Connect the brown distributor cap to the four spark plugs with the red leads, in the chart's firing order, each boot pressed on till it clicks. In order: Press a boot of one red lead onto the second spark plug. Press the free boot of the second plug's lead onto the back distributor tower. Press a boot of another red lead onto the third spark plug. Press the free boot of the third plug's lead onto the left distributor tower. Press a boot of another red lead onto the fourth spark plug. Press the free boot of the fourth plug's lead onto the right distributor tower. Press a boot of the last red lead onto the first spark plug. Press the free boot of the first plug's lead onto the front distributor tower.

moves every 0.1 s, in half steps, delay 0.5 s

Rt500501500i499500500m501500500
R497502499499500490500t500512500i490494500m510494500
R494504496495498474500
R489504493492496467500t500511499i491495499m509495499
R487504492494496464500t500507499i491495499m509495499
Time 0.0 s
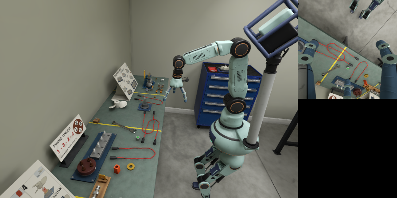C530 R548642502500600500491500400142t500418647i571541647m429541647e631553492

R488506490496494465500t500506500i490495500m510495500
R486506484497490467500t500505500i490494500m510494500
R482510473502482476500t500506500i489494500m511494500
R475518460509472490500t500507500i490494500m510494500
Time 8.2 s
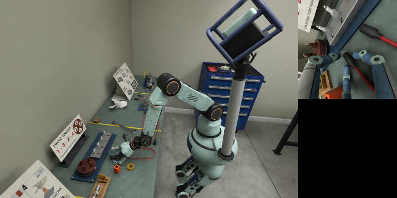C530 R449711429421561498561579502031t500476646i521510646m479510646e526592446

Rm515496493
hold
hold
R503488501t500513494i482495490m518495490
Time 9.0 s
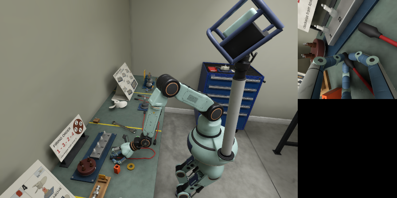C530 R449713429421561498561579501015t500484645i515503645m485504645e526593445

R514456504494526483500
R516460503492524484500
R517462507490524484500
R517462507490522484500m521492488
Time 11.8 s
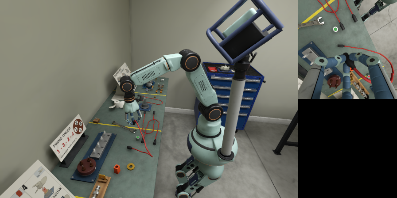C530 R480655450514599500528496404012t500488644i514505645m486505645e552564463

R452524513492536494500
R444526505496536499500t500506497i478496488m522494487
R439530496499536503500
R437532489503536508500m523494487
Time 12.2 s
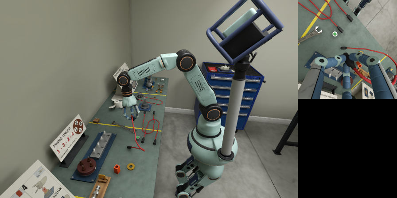C530 R476656460517598487501486401012t500488644i514505645m486505645e549566469

R433534484504538511500i477496487m523494486
R433532479503536514500
R432534477503534516500
R432534477502532518500m523494487
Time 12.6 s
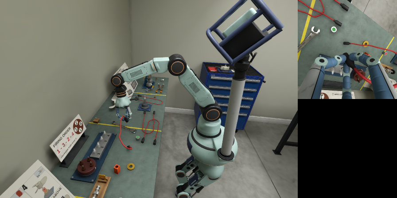C530 R465661462516596477474482405012t500488644i514505645m486506645e539573472

R437534478499532522500
R443532478494530524500
R450528480488526526500
R459528485484524527500i477496487
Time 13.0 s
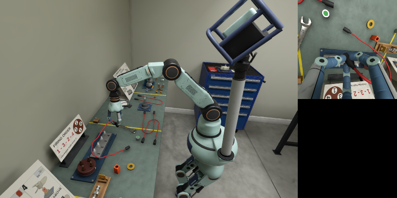C530 R450669458502597477450481416012t500488644i514505645m486506645e533580471

R464526487482522528500t500505498m523494486
R466526487482522526500
R468528488483524525500
R471536489485522522500
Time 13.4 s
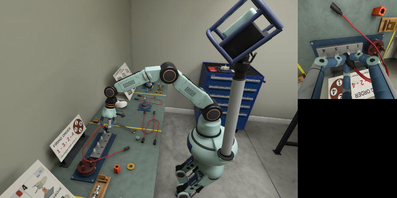C530 R436676453482596477435471430012t500488644i514505645m486506645e529584469

R475540490487520517500
R485528495493512511500
hold
R502500499
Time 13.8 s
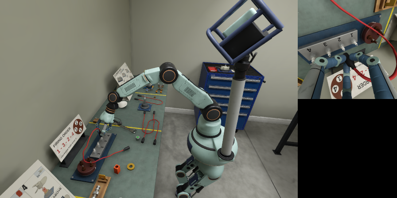C530 R427682450460587470431450447012t500488644i514505645m486506645e528585469

R502500499500500500500t500504498
R500500500
hold
R500500500499500498500
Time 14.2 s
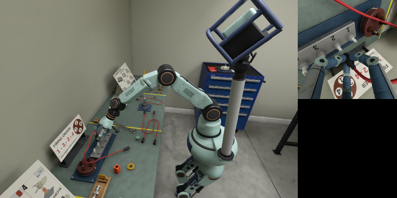C530 R422688448448580469431440459012t500488644i514505645m486506645e526588469

R498510501501500491500
R496522501501500485500
R496524501502500489500
R499522503501500496500
R500522500i476497486
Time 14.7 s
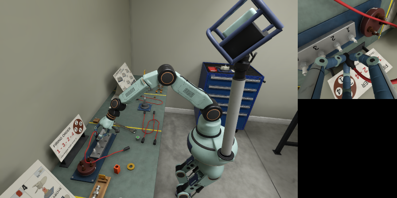C530 R422688448448580469432439459012t500488644i514505645m486506645e526587469

R500526500
R499528498
R497530497t500503499
R497532497i477496487m524495486
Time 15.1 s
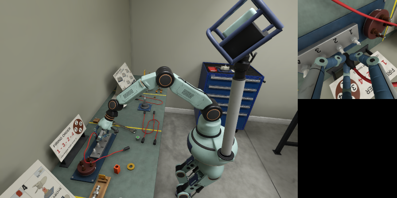C530 R422692449454584470427445459012t500488644i514505645m486506645e523591469

R494536496
R494532496t500509494i482491490m518491490
Rt500508495
Ri481490490
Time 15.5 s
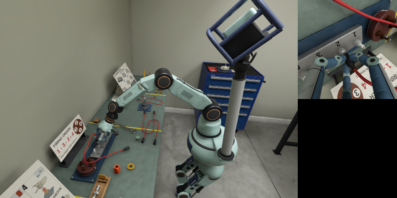C530 R422697449454584470427445459012t500488644i514506644m485506645e522594469

Rt500504499
Rt500503500i485493493m514494494
R494510496t500501500i495498498m505498498
R495502498t500499500i501501500m499501500
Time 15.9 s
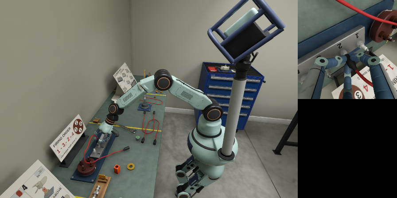C530 R422699449453583470427445459012t500491642i515507644m487509643e521595469

R497496497t500497500i503502500m498502500
R497492499t500495500i504503500m496503500
R500490500t500488503i506505501m494505501
R503488501t500484505i505504502m493506502
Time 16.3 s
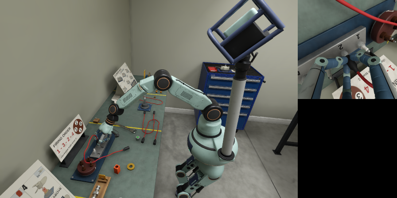C530 R422700449454583470427445459010t500493640i515507644m486506644e520596469

R508482506t500487505m496504502
R517472511t500493503
R525458517
R529448517501500497500
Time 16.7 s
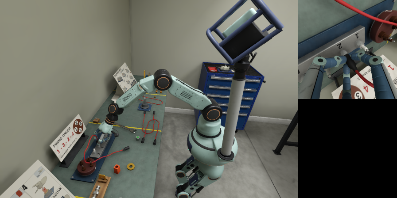C530 R422699449455584470427445459018t500488641i518509644m483508644e521595469

R533446509505496490500i500501500
R537452502508494480500
R537470495512494474500
R535486492515494469500
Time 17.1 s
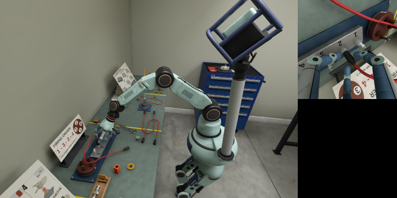C530 R425694451454584470427445459035t500474646i522512646m477513646e523591470

R534498488518494468500i501500500
R533504486518494468500
R533508484519494470500
R531510487521496469500
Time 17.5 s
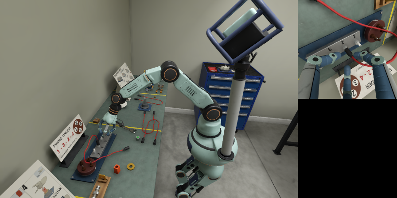C530 R432683452463589472423454455036t500474646i522513646m478513646e530583470

R531512487521496469500
R529514485521496469500
R529516485522498471500
R529520487522498471500
